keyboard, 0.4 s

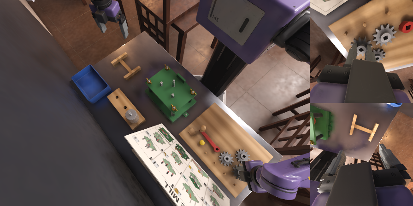R -201 471 502, 0 100 0, -94 0 34, 94. L 311 689 -54, 0 100 0, -7 0 100, 25. Base. Camera 736, -6 93 35, 100 6 0

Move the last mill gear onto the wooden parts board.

L> f6 x25
